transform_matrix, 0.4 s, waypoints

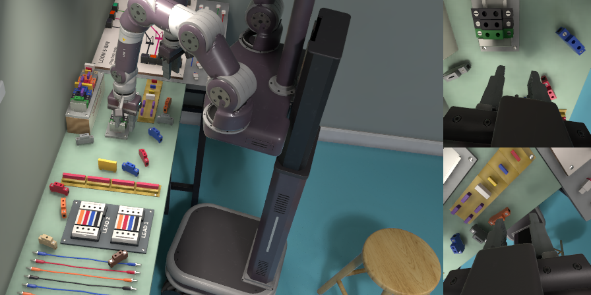R 345 -185 123, 0 0 -100, -34 -94 0, 37. L 404 86 88, 0 0 -100, -100 -3 0, 37. Base. Camera -127 1296 1378, 12 -69 -72, -95 -28 11
right matrix: 0.940 -0.341 0.002 0.345 -0.341 -0.940 0.003 -0.185 0.000 -0.004 -1.000 0.123; gripper: 0.037
left matrix: 0.026 -1.000 0.004 0.404 -1.000 -0.026 -0.004 0.086 0.004 -0.004 -1.000 0.088; gripper: 0.037
base: 0.000 0.000 0.000

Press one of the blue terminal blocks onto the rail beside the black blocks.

right matrix: 0.940 -0.341 0.002 0.345 -0.341 -0.940 0.003 -0.185 0.001 -0.003 -1.000 0.123
left matrix: -0.169 -0.986 -0.002 0.347 -0.986 0.169 0.000 0.175 0.000 0.002 -1.000 0.080; gripper: 0.049
